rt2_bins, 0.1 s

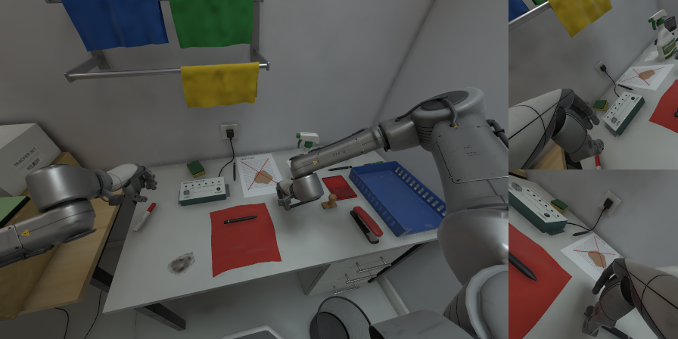R 577 -227 780, 0 -1 -100, 99 11 0, 12, tips 16 30 122, 18 71 124, 7 47 80, -11 43 71. L 573 238 963, 17 -6 -98, -93 33 -18, 26, tips 15 -29 134, 25 -72 135, 7 -72 135, -11 -72 131. Base. Head -11 43. Camera 137 -16 1414, 71 -15 -68, -20 -98 0

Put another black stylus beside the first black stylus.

0 129 115 126 128 128 130 224 128 128 128 128 128 128 128 128 128 128 128 128 128 128 128 128 128 128 190 128 128 128 128 128 128 128 128 128 128 128 128 128 128 128 128 128
